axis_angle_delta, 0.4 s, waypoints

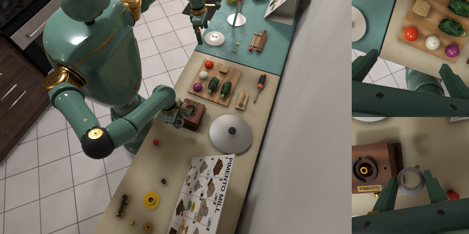R 461 -101 126, 25 3 -97, 13 -99 0, 46. L 396 352 236, 23 4 -97, 14 -99 -1, 110. Base. Camera 643 -427 940, -23 38 -90, 91 42 -5

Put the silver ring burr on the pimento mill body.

right position: 1.8 9.6 0.0; rotation: 0.05 -0.16 0.99 27.4; gripper: 3.6
left position: 0.0 0.0 0.0; rotation: -0.96 -0.14 -0.25 0.1
base: 0.0 0.0 0.0
